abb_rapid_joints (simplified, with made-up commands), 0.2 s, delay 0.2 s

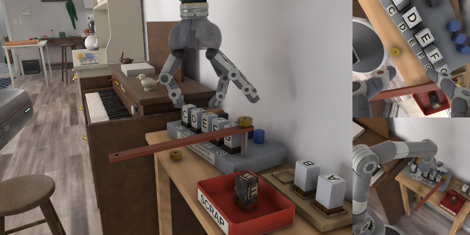R joints -12 19 -14 107 -11 63 -5, 566 0 954, 1 0 -100, 96 -28 0, 56, tips 0 -41 176, 30 125 157, 0 38 178, -30 124 157. Torso joints 692. Camera 436 -642 1130, 12 94 -32, 99 -14 -4
MoveAbsJ [-11.5,19.5,-13.7,107.1,-11.3,63.0,-5.4], v10, fine, tool0;
g_MoveTo 55.9;
Set_thumb [0.0,-40.7,175.5];
Set_index [30.3,124.6,157.0];
Set_middle [0.0,38.5,178.2];
Set_ring [-30.3,123.9,157.3];
Set_torso [691.7];

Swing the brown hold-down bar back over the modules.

MoveAbsJ [-13.4,15.7,-22.3,114.0,-8.5,60.2,27.1], v200, fine, tool0;
g_MoveTo 56.1;
Set_thumb [0.0,-41.4,175.8];
Set_index [30.3,124.7,157.4];
Set_middle [0.0,39.3,178.8];
Set_ring [-30.3,123.8,157.5];
